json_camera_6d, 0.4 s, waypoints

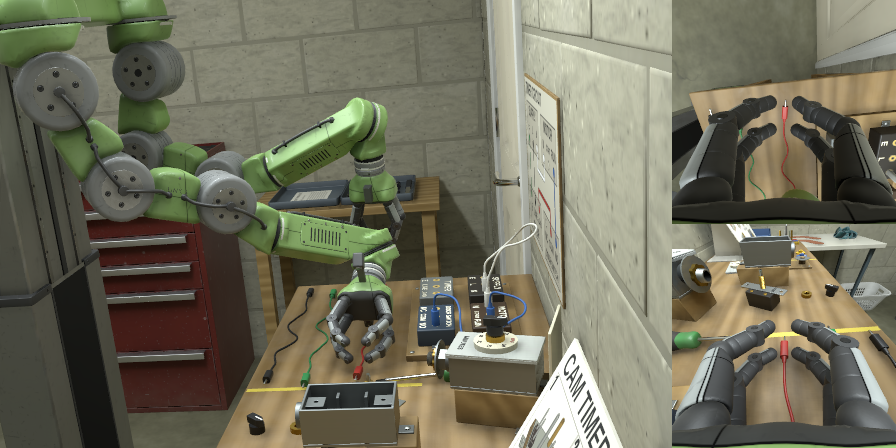R 34 195 1231, -14 58 -80, -98 5 21, 17, tips 18 -17 147, 18 16 147, -18 16 147, -18 -17 146. L 89 31 1588, 14 90 41, 96 -3 -27, 16, tips 18 16 147, 18 -16 147, -18 -16 146, -18 16 146. Base. Camera 544, -10 -96 -25
{"right": {"position": [0.034, 0.195, 1.231], "rotation": [-0.156, -0.812, -0.563, -0.978, 0.045, 0.206], "gripper": 0.017, "thumb": [0.018, -0.017, 0.147], "index": [0.018, 0.016, 0.147], "middle": [-0.018, 0.016, 0.147], "ring": [-0.018, -0.017, 0.146]}, "left": {"position": [0.089, 0.031, 1.588], "rotation": [0.236, -0.432, 0.870, 0.961, -0.027, -0.274], "gripper": 0.016, "thumb": [0.018, 0.016, 0.147], "index": [0.018, -0.016, 0.147], "middle": [-0.018, -0.016, 0.146], "ring": [-0.018, 0.016, 0.146]}, "base": [0.000, 0.000, 0.000]}

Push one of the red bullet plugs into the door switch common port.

{"right": {"position": [0.035, 0.201, 1.231], "rotation": [-0.156, -0.812, -0.562, -0.978, 0.045, 0.206], "gripper": 0.017, "thumb": [0.018, -0.017, 0.147], "index": [0.018, 0.016, 0.147], "middle": [-0.018, 0.016, 0.147], "ring": [-0.018, -0.017, 0.146]}, "left": {"position": [0.089, 0.031, 1.588], "rotation": [0.236, -0.432, 0.870, 0.961, -0.027, -0.274], "gripper": 0.016, "thumb": [0.018, 0.016, 0.146], "index": [0.018, -0.016, 0.147], "middle": [-0.018, -0.017, 0.146], "ring": [-0.018, 0.016, 0.146]}, "base": [0.000, 0.000, 0.000]}
